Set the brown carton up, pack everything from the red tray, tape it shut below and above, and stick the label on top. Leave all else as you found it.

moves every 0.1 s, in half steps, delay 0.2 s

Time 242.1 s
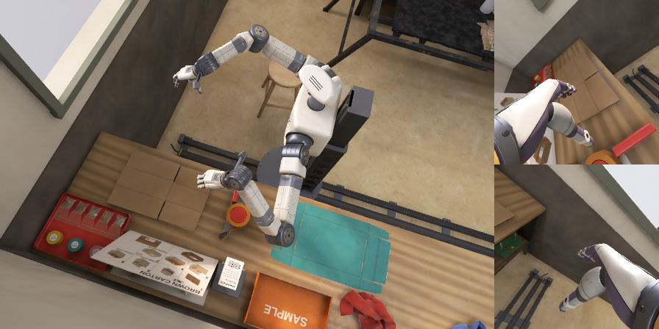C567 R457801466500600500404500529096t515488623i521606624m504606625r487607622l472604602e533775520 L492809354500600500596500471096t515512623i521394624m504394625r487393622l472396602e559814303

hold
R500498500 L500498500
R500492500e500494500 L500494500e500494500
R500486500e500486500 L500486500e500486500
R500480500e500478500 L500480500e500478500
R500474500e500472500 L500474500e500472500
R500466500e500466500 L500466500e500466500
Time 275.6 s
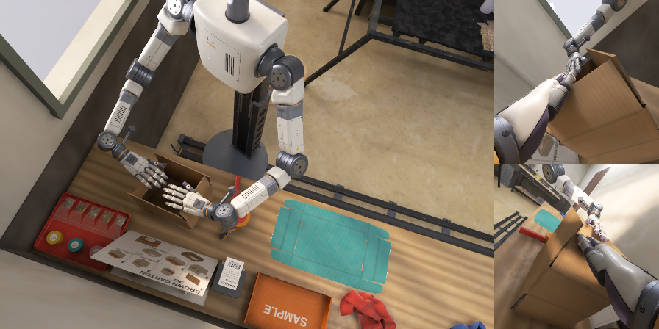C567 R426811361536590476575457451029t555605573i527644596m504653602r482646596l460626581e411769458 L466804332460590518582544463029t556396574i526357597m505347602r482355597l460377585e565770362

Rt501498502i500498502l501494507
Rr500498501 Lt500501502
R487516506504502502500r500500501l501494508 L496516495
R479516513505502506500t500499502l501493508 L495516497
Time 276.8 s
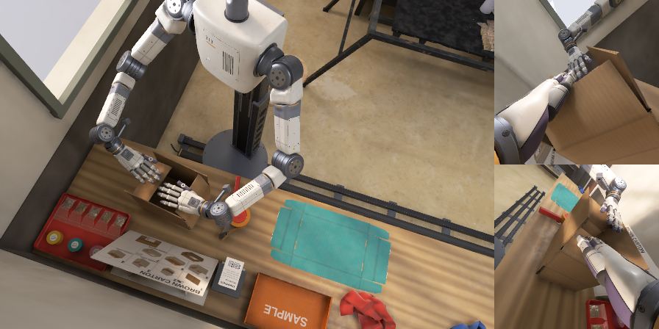C567 R412811371503600497583495445033t556604575i527644596m505660593r482645597l460621588e402762462 L459807335461590519582543463029t552395574i526357597m505347602r482355597l460377585e560772363

R496500501514502517500i499496505m499493510r500500501l500501499 L478560511t502502502
R494500502509502511500m499492510r500500501 L479558513t501501502
R489490509504502505500t501500500m499491511 L484552509t503502502
R486468517500506497500t499500500m499488513 L490548506t503502501
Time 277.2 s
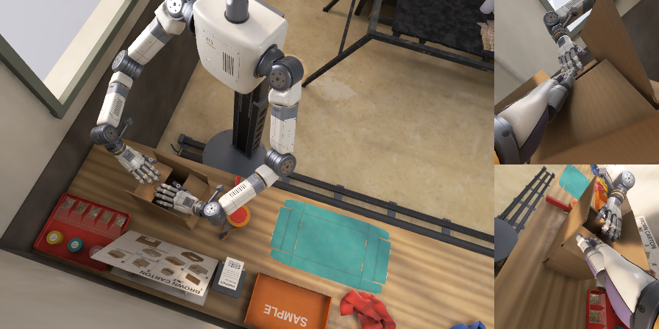C567 R412810372493600504583508445032t557604574i527642598m505658596r482645598l460623585e400760460 L454819338460590519582544464029t553396575i526357597m505347602r482355597l460377585e554775366

R492446525492514488500i500501498r500500499 L493536504t503501501i500500499
R509430532483522480500t499500500i500503497m500501499 L497526503r500501501
R534438534476530476500t499501500i500503496m501505494r500501499e495512589 L497518503499500498500i500501501m499501501
R564454532474538473500t499501500m501506494e512526600 Lt498499500
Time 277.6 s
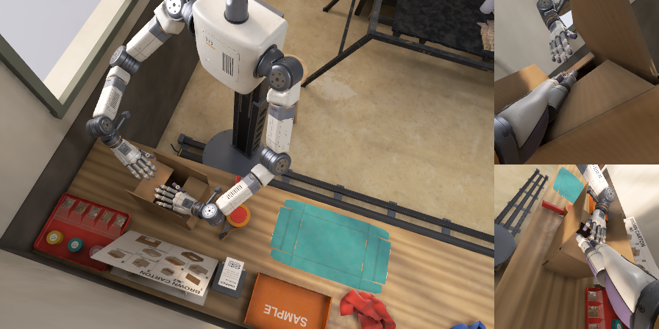C567 R411799376501600498578498437026t557603574i527642599m504647608r482644598l460623585e397760470 L452825338459589519581546463032t558398576i527356596m505346601r482354597l460377585e551777368

R584474528472540474500i500502498 Lt495497499m499502502
R592494521475538480500i500502497 Li500501502
R595512518478534484500t501500500 Lt498499498r500501502
R597522517481530487500 Li500502502m500502503
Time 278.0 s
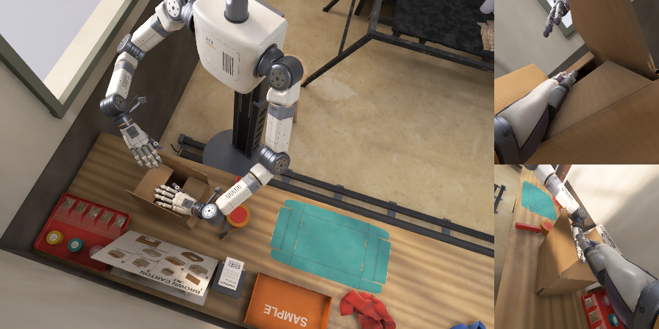C567 R428793382515596476555472421029t556604574i526643598m505653602r482645597l460623585e403767490 L452825338458589519581546463030t555396575i527356596m504346601r482355597l460377585e550777368

R585524516484524490500t499500500 Lt503501499r500502502
R566520512488518492500t497501500 L501510502t502501499r500504503
R536512506493512495500 Lt502501500r500503503
R514506501t496502500 Lt502501500m500501501r500501500
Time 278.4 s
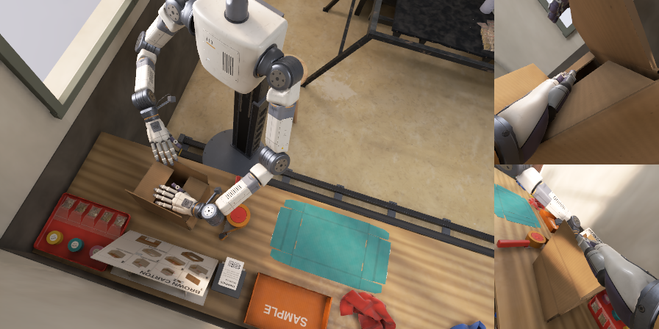C567 R446797385516591462537459417029t556604574i526641600m505653602r482645597l460623585e416776502 L452825339459589519581546463030t555396574i527357597m504346602r482356598l460377585e550777368

Rt501500500
Lr500500499
Lr500501502
Rt502499500 Lm499502502r500501502
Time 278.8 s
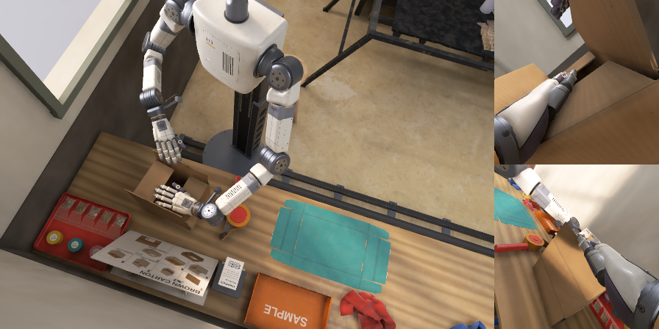C567 R448797385516591461534458416028t555604574i526641600m505653602r482645597l460623585e419777503 L452826339459589519581545463030t556397574i527357597m505346602r482356597l460377585e550777368

R499502498t501500500 Li500500501
R499510496 Lr501500500
R498520494t499500500
R495526491 Lt500500501i500501501
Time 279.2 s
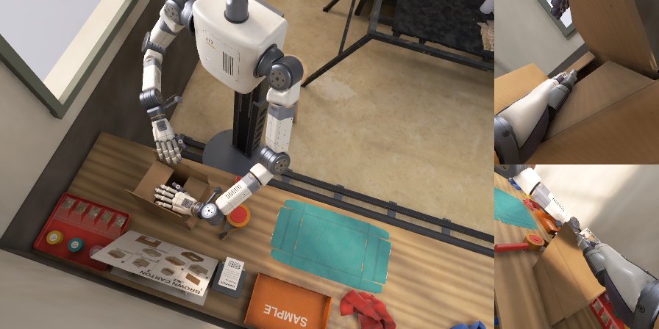C567 R448798385516591461535458416029t557604574i526641600m505653602r482645597l460623585e419777503 L452826339459589519581545463031t556397574i527356597m504347602r482356598l460377585e550777368

R491530484t496501500 Li500502502
R485526473t494502500i500502498 Lr499500500
R480522464t497501500i500502497 Li500501500
R478526459 Li500499498
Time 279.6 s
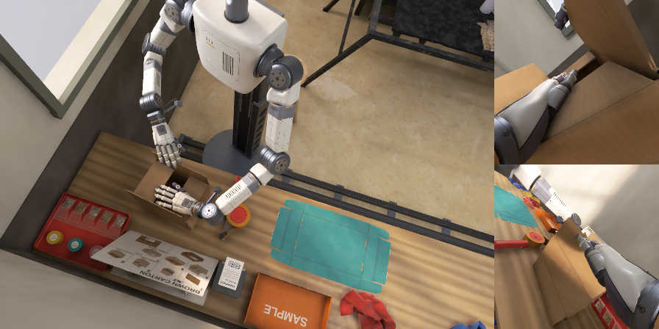C567 R446803382517590460535457417030t554604574i527643598m505655600r482645597l460623585e419777501 L452826339459589519581545463030t556397575i527357598m504347602r483355598l460377585e550777368

R476532457i498500499e502508459
R476540460t503499500i497497502m499496504 Lt499499500i500500499m501502502
R478544466t503499500i497499499m499496505 L500506500i500500501
R485540476i496496502m500495506 L502500499
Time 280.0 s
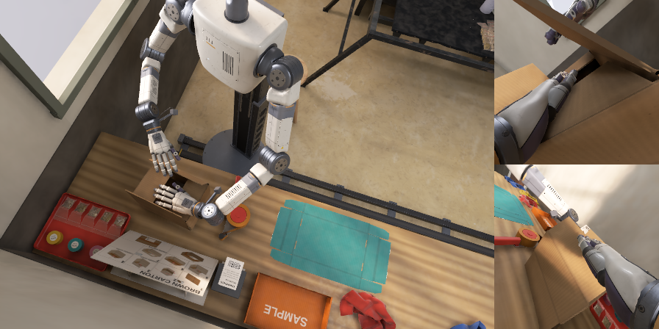C567 R442807373517589459535455418031t553605574i529644596m504656598r482645597l460623585e418778493 L452826339459589519581545463030t556396575i527356596m503346601r482355597l460377585e550776368

R490532488i496497501 L510492494r501500500
R493522495i496499500m501494507 L536488480499500498500t500500499m501502502
Ri496501498r501499501 L563488466499500496500
Ri496498502m502494507 L583490455499500496500t501500500m501502503
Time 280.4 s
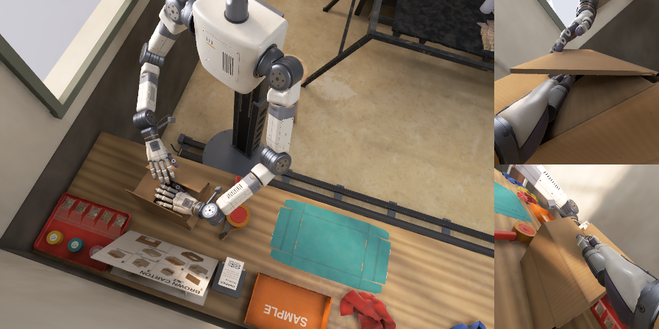C567 R440812369517590459535456417031t555604574i528645593m503656599r482646597l460623585e418779489 L455824337459589518581545463030t555396574i527356597m504347602r483355597l460377585e553776368

R497510503i496497504m502493508r501499501 L593490449499500496500m500500501e560478480
R494518500r500499501 L596490449498500494500m500499499r499500500
R493528495i497497505m502493508 L593484452m499499498
R492540491 L576460463500498497500
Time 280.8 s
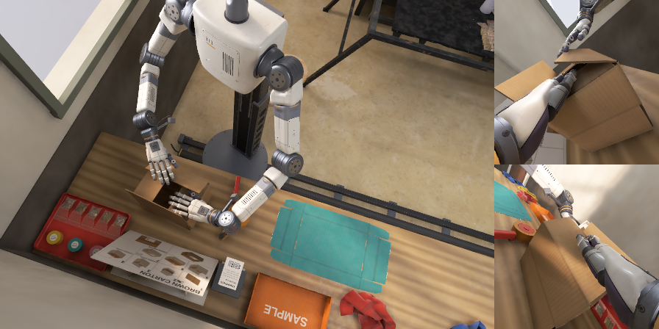C567 R440812369517590460535456417031t555604574i527645593m503654601r483645598l460623585e418779489 L475822327463591517583541462029t556396574i527356597m505348604r483355597l460377585e566772364

R490548488i497497505m503494507r500501499 L560434477502494499500
R491548492i497496505 L537410494501488502500
R493542495 L514402507501478502500
R496528498i497496505m503496504 L482416516501462502500
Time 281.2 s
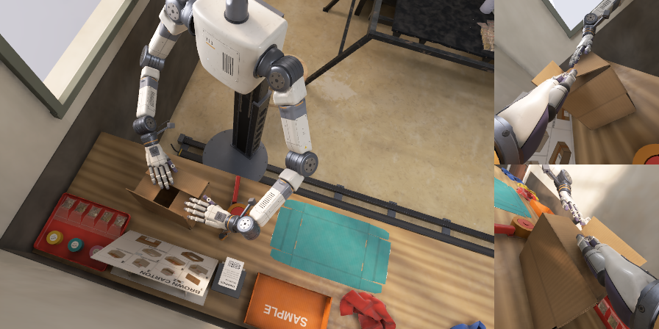C567 R439820366517590460535457417029t555604574i526645595m504652604r482645597l460623585e419779486 L488808322462591515585541467030t556396574i527356597m504347602r482355597l460377585e579767364

R497518500 L450436519501450502500
Ri498496505m502497503 L421472513501444502500
Rm501498501 L405496503500442503500
Ri499496504m501499501 L415506499500454503500
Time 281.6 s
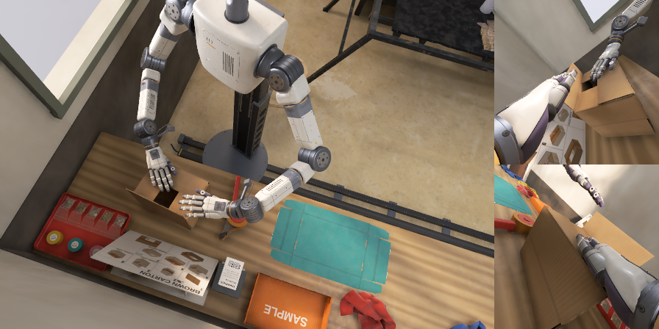C567 R438823366517590460535457417028t555604574i525644597m505649607r482645597l460623585e419780485 L480795325459591502591541497030t556396574i527356597m504347602r482355597l460377585e586766368

Rm501500500 L439504500498468501500
Rm500501499 L469504501498484501500
Ri499496504m500502498 L490502501498494501500
Rm500502498
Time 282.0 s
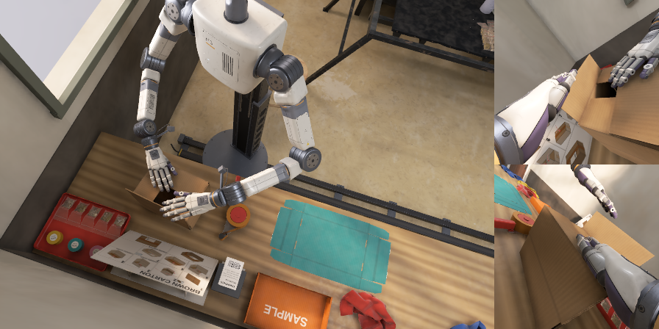C567 R438823365517590460535457417028t555604574i526644596m506650606r482645597l460623585e419780485 L466795324458591492588542519030t556396574i527356597m504347602r482355597l460377585e579772370

Rt499501500i500496505m499503497
hold
Rt499500500
Rt501500500i500495505 L499502498
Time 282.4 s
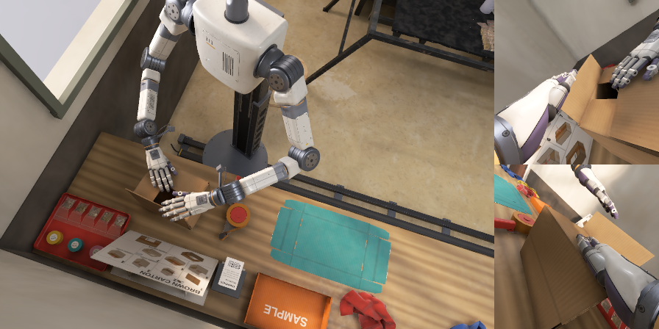C567 R438823366517590460534457417029t555604574i526644596m505653603r482645597l460623585e419780485 L466795324458590491588543520030t556396574i527356597m504347602r482355597l460377585e579772371

Ri500496505 L499502498
Ri500495505
hold
Ri501497504
Ri501495505
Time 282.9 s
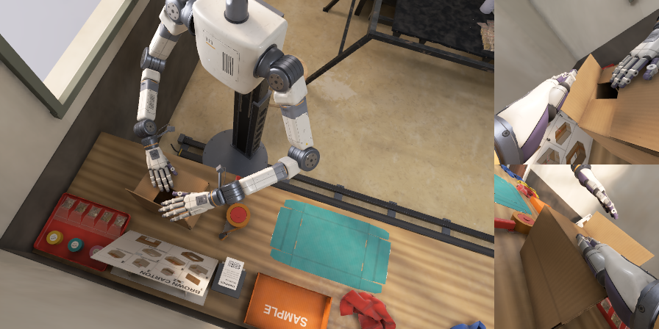C567 R438823366517590460534457417029t556604574i526644596m505653603r482645597l460623585e419780485 L466796324458590491588543520030t556396574i527356597m504347602r482355597l460377585e578772371

L500506500
L500516500
Ri500495505 L501530502
L501536504
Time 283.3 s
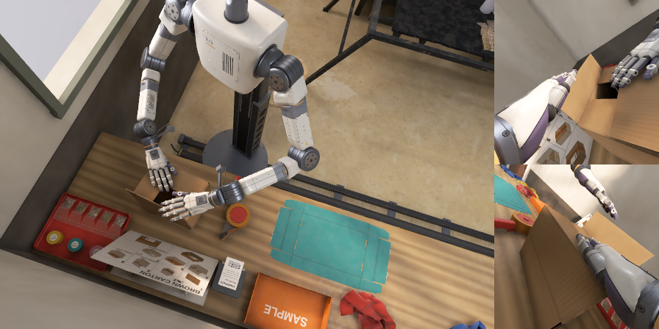C567 R438823365517590460534457417029t556604574i527644596m505653603r482645597l460623585e419780485 L466797324458590491588543520030t556396574i527356597m504347602r482355597l460377585e578773371

R498506504 L505534512
R498504507 L511526525
R497504518 L517522535m500500501
R494502536504500502500 L522526541m501501502
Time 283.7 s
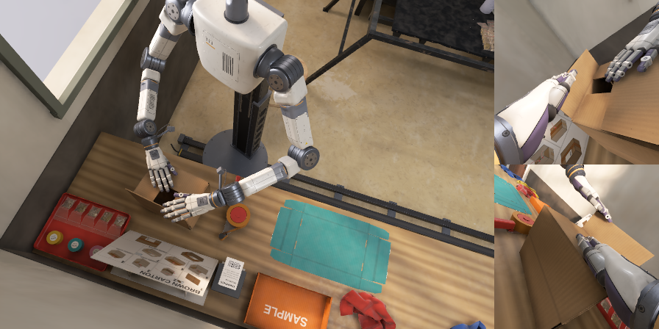C567 R438823366517590460534457417029t556604574i527644596m505653603r482645597l460623585e419779485 L467803326458590491588543520031t556396574i527356597m504345599r482355597l460377585e580774374

R491500548i499495506 L525532544r501501501
R491500550504500502500 L524542543m502504506
R493502538 L521550537m502506508
R494504521 L519556531m501507510r500502503
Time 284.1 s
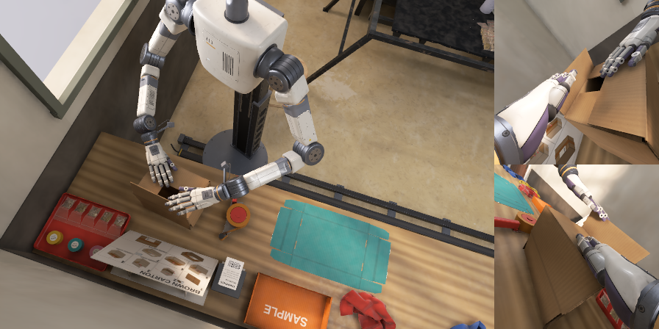C567 R437822373516591461534458416029t556604574i527643597m504654601r482645597l460623585e417778493 L471806334456589490587545519033t556396574i527356597m504340593r482353594l460377585e586774380

L514556522m500510513r500504505
R498506501i501496504r500499501 L510550515m499511514r499503504l500499498
L508548512i500502502m498509512r499503504
Ri501497503 L508546509i499502501m498511512
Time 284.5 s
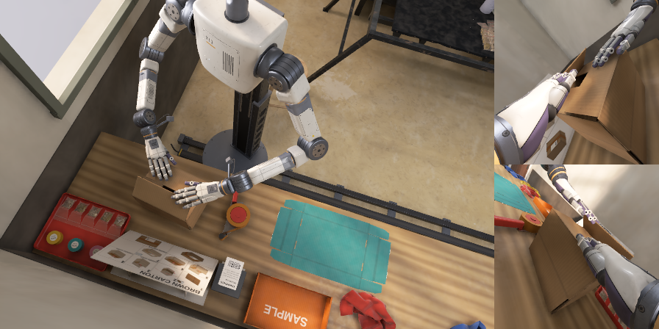C567 R436822377516591461534458416029t556604574i526643598m504654601r482646597l460623585e417777495 L474814341456589490587545519032t556396574i527357598m506342596r483355597l460377585e589775385

R500504503 L505544506m498511512l500499498
R500500503i501497503m500498502 L504542502i498497497m498511511r500501501l500499499
R504490489501502502500m500499501 L504534499i498494493
R509478468500510500500i501498501 L504528499i498494493r501502502
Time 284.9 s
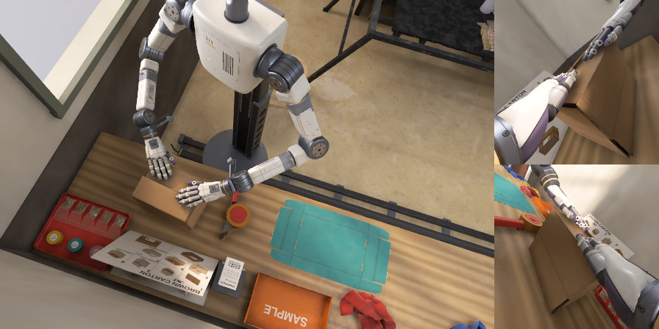C567 R436822377516591462534458416029t556604574i526642598m504654602r482645597l460623585e416777496 L475822343456589489587545519028t556396574i528361602m505345600r482354597l460377586e590775385

R517478443499520498500i501501499m500501499 Li497495494m499513513r501503504l501500500
R524490421497530500500i500503497 Li497495494r502505505l501501501
R524510427497528500500 Li497495494m499514515r502505506
R515526450497520500500i499502498 Li497494493m499516516r502506507l501502502
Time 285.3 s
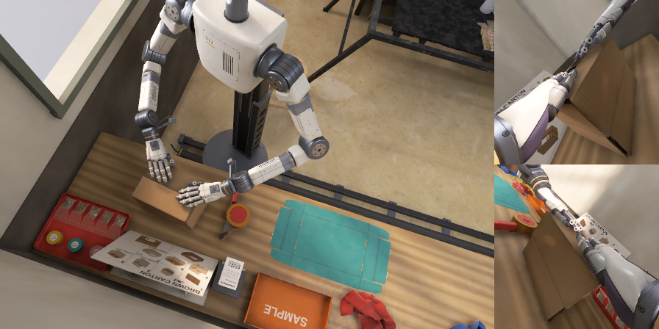C567 R439818369512591459525458413028t556604574i527641599m504653602r482645598l460623585e426783489 L475823343455589489587546519031t556396574i528359599m504343597r481352594l460375583e590774385

R506534474498512501500 Lm499514515l501502502
R501532489 Lm499515515r502507508l501502502
R499526496 Li496493492m499515515l501502501
Ri500497504 Lm499516516r503507508l501501500
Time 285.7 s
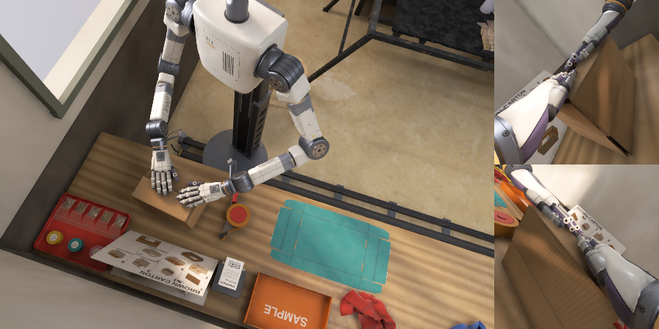C567 R442822360507589456513455412031t556604574i527646594m504655600r482646597l460623585e436787483 L475823343455589488587546518030t556396574i528359599m504344598r481353595l460376584e590774385

R499518498i500496505m500497503l500499501 Li496492491r503507508l501501500
R499518498507500499500m500497504r500498503 Li495492490m499516516r503508508l501500499
Ri500495506m500496505 Li495491489m499516517r503508509l501500498
R499516498i500494507r500497504l500498503 Li495492489m499517517r504508509l501499497
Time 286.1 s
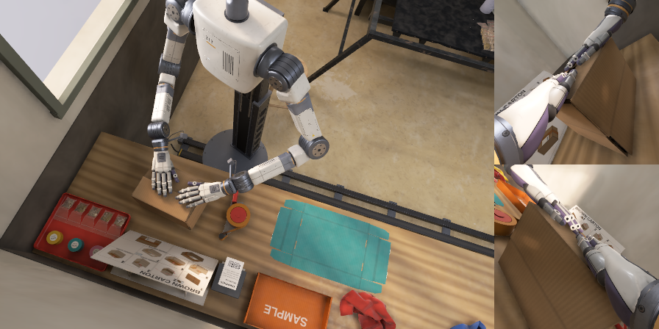C567 R442823360506588454513453413032t556604574i527647592m504655599r482646595l460624583e436787484 L475823343455589488587546518030t556396574i528360600m504344599r481354596l459376584e590774384

Ri500494508l500497503 L506516495i495491488m500519518r504508509l501499497
Ri500493508 L509504489i495490487m500518518r504509509l501498496
Ri500493508m499496505r500497503l500499501 L521484482503496492500i494491489m500519518l500498495
Ri500498502m500498502 L537458476498494491500i501501502m499515512r501505505l499498497
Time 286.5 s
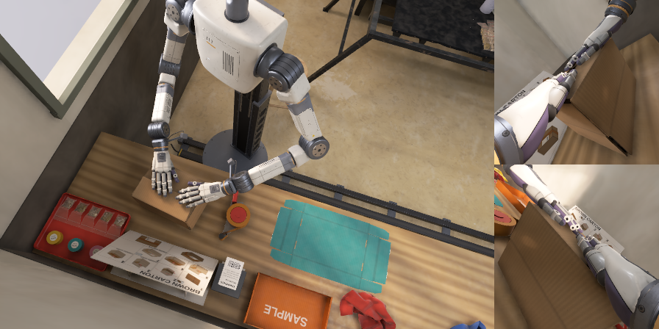C567 R442823360506589454513453412030t556604574i527644596m505654602r483645598l460623586e436787484 L476823343456589489587545518030t556396574i526355594m504348604r483357599l460376584e590774384

Rt499500501i500498502 L560440480491490489500i503505507m499513510r499498498l499499499
Rm500499501r500499501 L580432492481486487500i504505508m499501501r498494494e557484559
Rt499499502m500498501 L595446513472488482500i502504505m500489491r497493493
Rt500499502i500498502r500499501 L604466529463494476500m500486489
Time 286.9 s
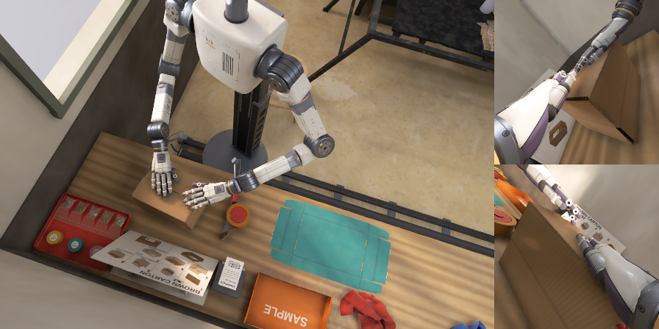C567 R442823359507589455513454412029t556604573i527643597m504653602r482645598l460623585e436787484 L486813339462591482589541521022t556396574i525354593m504365618r485361604l460376584e599770391

L602498544460502471500m501489490
Rt499499502m500497503 L594532557456512467500m501493492
Rt500499502 L576560564454518465500
Rt499499502m500498503 L562582566455522463500m500497496
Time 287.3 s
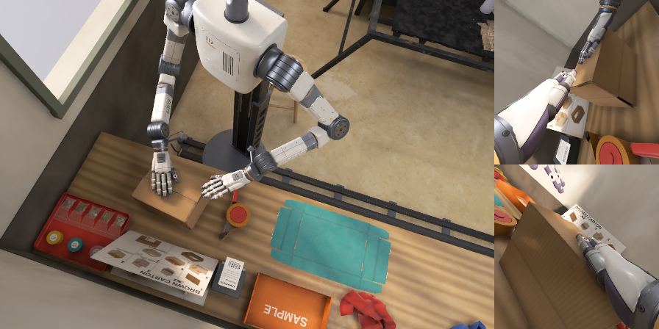C567 R442823359507589455513454412029t556604574i527643597m504653602r482645598l460623585e436787483 L508808346478588457595530513028t556396574i526357597m504351607r482355598l460375583e614762410

Rm500498503 L545582559460522466500m500498498
Rm500497504 L528568542469518474500
Rm500498502 L514542522481512484500
Rm500499502 L504518507
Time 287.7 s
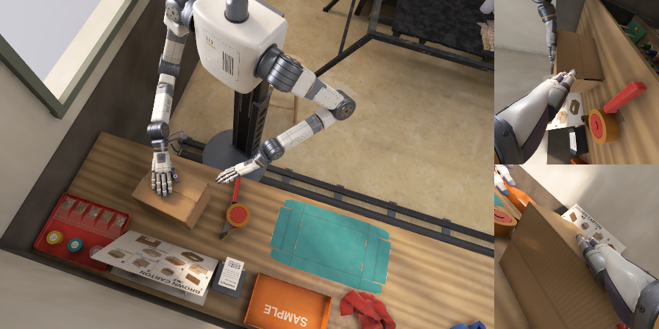C567 R442823359507589455513454412029t556604574i527643597m504653602r482645598l460623585e436787483 L521823358490574434600506492030t556396574i526357597m505347602r482355598l460375583e615760427

Ri500499501
Rm500499502r500500501
hold
Rm500497503
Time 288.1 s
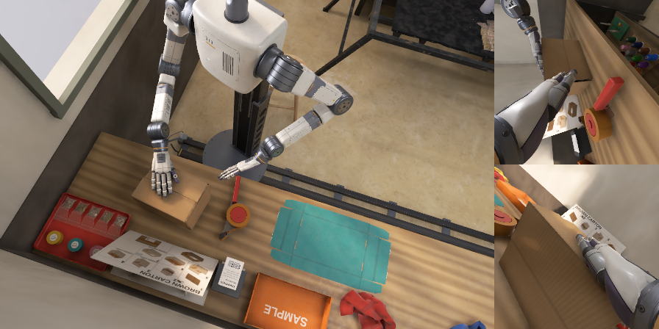C567 R442823359507589455513454412030t556604574i527643597m504654602r482645598l460623585e436787483 L522826360491571430599500488030t556396574i526357597m505347602r482355598l460375583e614760429

Rm500496504r500499500 L499500496
Rm500497503 L500500494
Rt499500501m500499500
Rm500499501
